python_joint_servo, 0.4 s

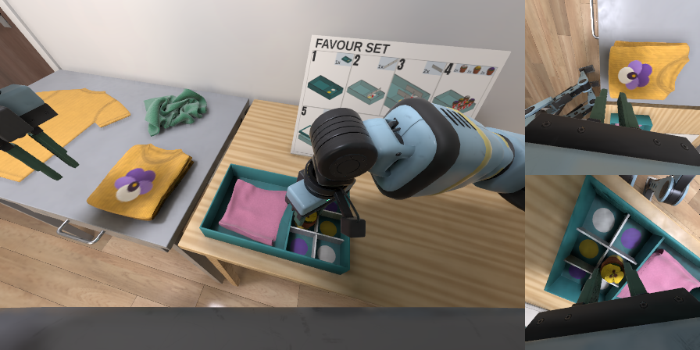R joints 112 33 -81 125 84 -97 62, 395 -100 50, 0 0 -100, -49 87 0, 40. L joints 122 73 -70 113 107 -104 -71, 428 357 171, -7 -15 -99, 90 -43 0, 20. Torso joints 321. Base. Head 0 53. Camera 215 0 432, 60 0 -80, 0 -100 0
right.servo_j([1.953, 0.568, -1.422, 2.177, 1.461, -1.697, 1.078])
right.gripper.move(0.040)
left.servo_j([2.122, 1.267, -1.224, 1.978, 1.866, -1.819, -1.241])
left.gripper.move(0.020)
torso.move(0.321)
base.move(0.000, 0.000, 0.000)
head.move(0.001, 0.929)

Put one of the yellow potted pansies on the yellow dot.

right.servo_j([1.942, 0.569, -1.430, 2.177, 1.445, -1.690, 1.075])
right.gripper.move(0.030)
